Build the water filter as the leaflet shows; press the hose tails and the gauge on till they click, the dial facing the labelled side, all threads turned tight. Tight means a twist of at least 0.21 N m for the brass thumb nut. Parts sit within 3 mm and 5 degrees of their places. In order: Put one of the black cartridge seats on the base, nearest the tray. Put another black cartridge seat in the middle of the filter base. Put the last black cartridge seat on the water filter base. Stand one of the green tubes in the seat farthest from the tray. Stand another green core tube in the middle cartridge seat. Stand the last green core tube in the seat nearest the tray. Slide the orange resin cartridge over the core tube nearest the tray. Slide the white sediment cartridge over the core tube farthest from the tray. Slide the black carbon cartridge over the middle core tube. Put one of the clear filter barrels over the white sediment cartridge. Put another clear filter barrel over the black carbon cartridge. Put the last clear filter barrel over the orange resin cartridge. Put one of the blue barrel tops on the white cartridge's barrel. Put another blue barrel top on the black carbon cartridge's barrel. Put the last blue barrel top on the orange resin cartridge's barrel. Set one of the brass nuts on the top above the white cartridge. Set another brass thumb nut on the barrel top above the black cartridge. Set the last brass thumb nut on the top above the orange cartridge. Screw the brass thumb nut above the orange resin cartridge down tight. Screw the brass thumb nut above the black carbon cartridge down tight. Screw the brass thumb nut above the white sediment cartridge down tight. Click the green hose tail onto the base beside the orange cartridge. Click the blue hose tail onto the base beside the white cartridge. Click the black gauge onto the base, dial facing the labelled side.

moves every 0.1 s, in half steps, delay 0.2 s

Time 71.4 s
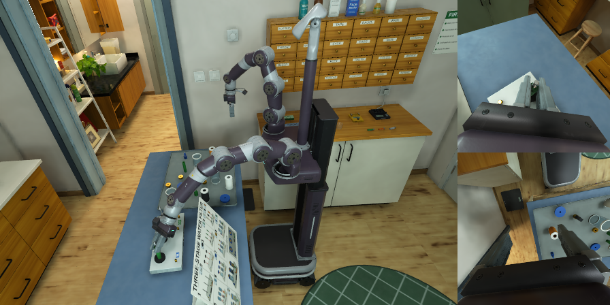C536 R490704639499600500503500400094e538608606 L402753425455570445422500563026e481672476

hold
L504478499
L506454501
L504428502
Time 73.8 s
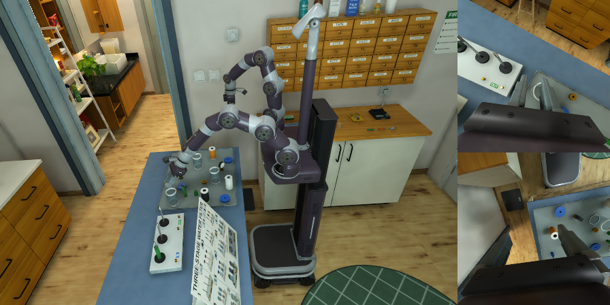C536 R490704640500600500503500400094e538608606 L406734513442579481469501595028e491642514

L510512611504522495500
L510512611501522494500
L509512609501522494500
L509512609502522496500
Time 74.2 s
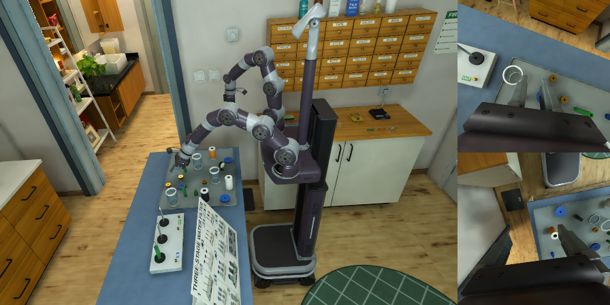C536 R490704640499600500503500400094e538608606 L407737538442581491485501599028e491645525

L509512609502522496500
L510512611502522496500
L512512609501522494500
L510510603501520494500
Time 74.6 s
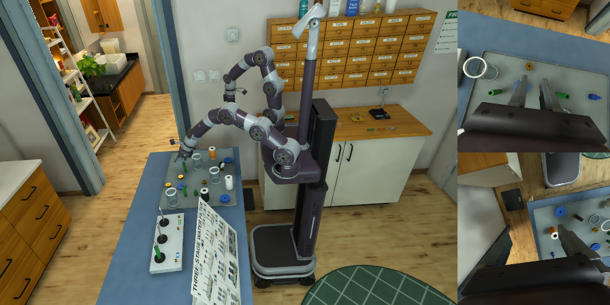C536 R490705640499600500503500400094e538608606 L409740562445583500501501600028e491651535

L509510592502518496500
L507516571502514499500
L505524545502510499500
L504530522
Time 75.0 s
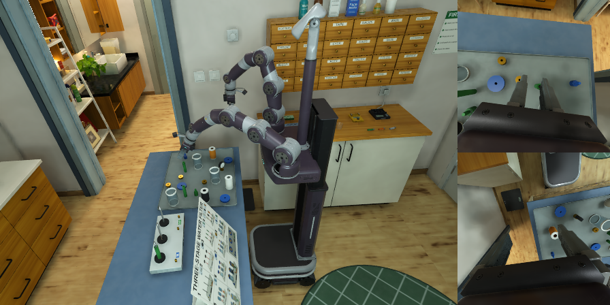C536 R490705640499600500503500400094e538608606 L410744583448585507514501599028e491660544

L502534506
L500526500
L500510497
hold
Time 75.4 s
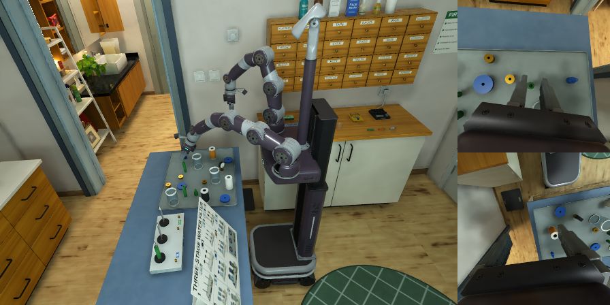C536 R490705640499600500503500400094e538608606 L410750585449585508516500599028e490666546

hold
hold
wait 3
L502498496
hold
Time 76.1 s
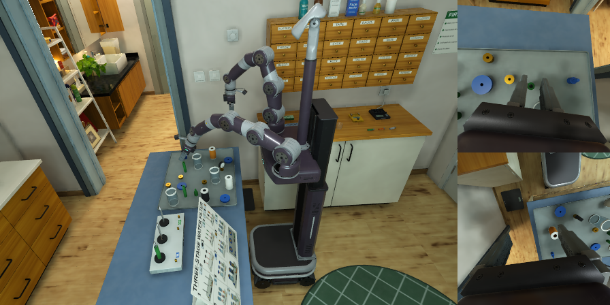C536 R490705640500600500503500400094e538608606 L410750585449585508516500599028e490666546

hold
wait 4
L502512496
L502528496
L502538496
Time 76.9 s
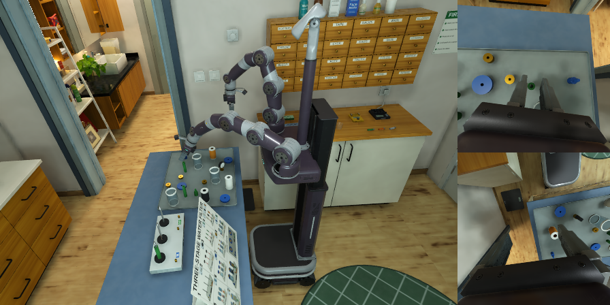C536 R490705640499600500503500400094e538608606 L410751585448585508516500599028e490667545

L502538496
L503532498
L502522499
L502510499
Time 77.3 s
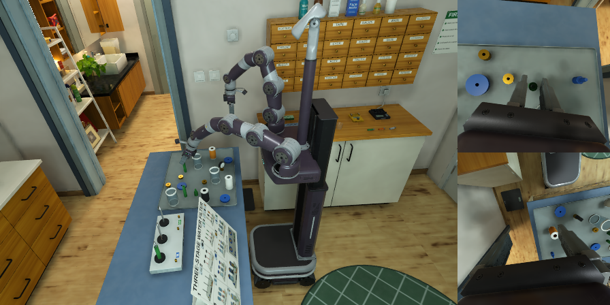C536 R490705640499600500503500400094e538608606 L410759584449585508515500599028e489673546

hold
hold
L503498498500502500493
hold
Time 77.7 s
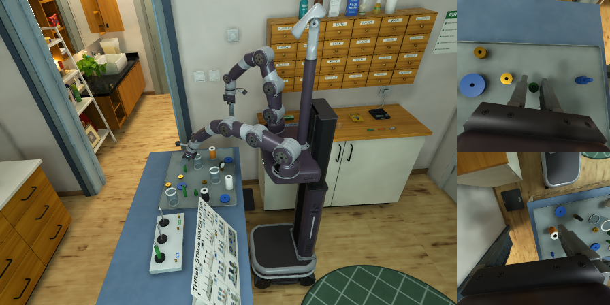C536 R490705640499600500503500400094e538608606 L410761584449585508516500599028e489674546

L503498498500500500493
hold
L502498499500500500493
hold
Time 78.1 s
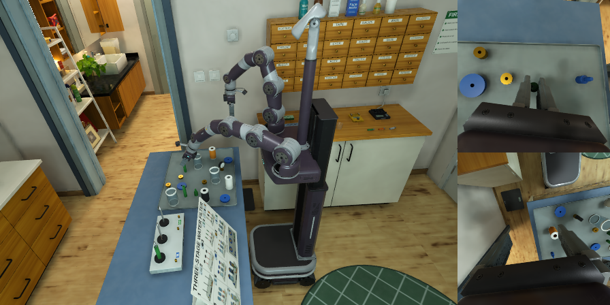C536 R490705640500600500503500400094e538608606 L410762584449585508516500599017e489674546

hold
hold
L502470496
L503442490501498502500
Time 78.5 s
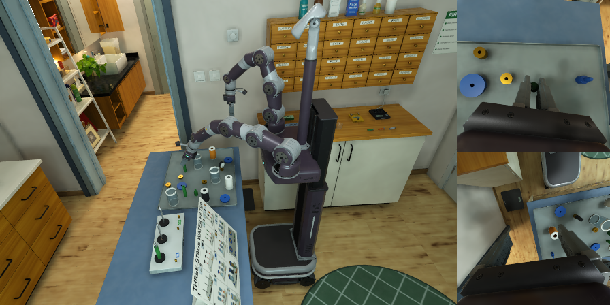C536 R490705640500600500503500400094e538608606 L410761584449586508516500599017e489675546

L501424474500496500500
L499422454500492500500
L496430429500488500500
L494446409499484498500
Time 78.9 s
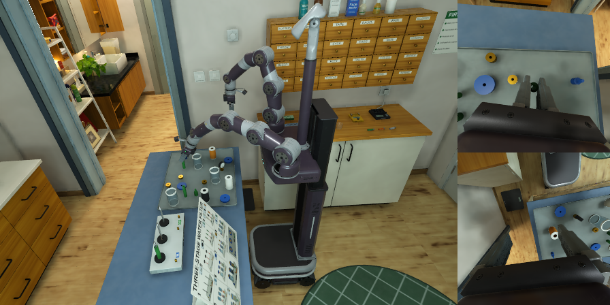C536 R490705640500600500503500400094e538608606 L410746578447585507512499599017e490661543

L493464397499482498500
L492472393499482498500
L492476390498480501500
L494476389498480501500
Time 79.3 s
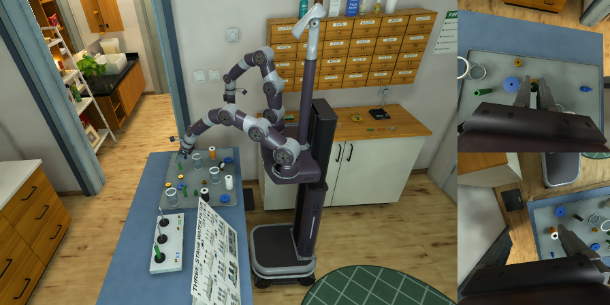C536 R490705640500600500503500400094e538608606 L408738556448585500500499600017e490650533

L492476390500480500500
L492476390499480498500
L494476389499478498500
L494476389500478500500
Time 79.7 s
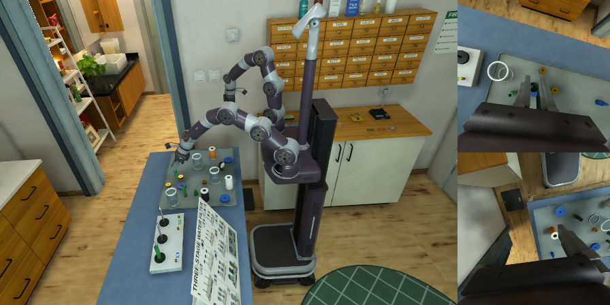C536 R490705640499600500503500400094e538608606 L406734533448585493485500599017e490643522

L492474390498480501500
L494476391498480501500
L494476391500478500500
L494476391500478500500
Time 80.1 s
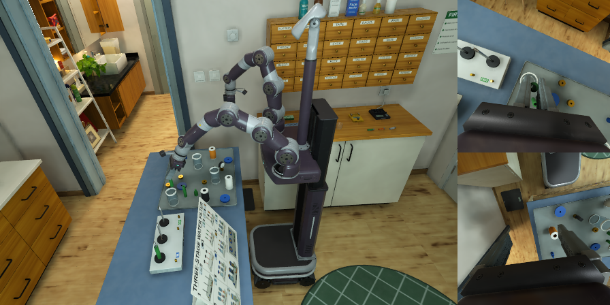C536 R490704640499600500503500400094e538608606 L404729510450585485470500595017e490639512

L492476393497480500500
L492476393497480500500
L495476393500480500500
L495476393500480500500
